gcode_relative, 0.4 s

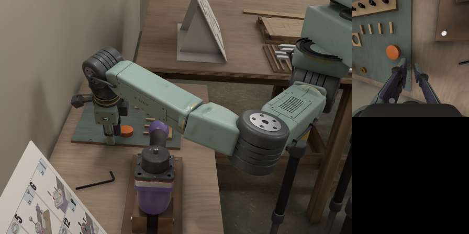R 706 -144 44, -12 -32 -94, 35 87 -34, 17. Camera 898 758 666, -32 -79 -52, -94 34 6

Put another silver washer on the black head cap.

G91 G1 X-1.0 Y-3.6 Z-7.9 A0.0 B0.2 C0.0 S17.5
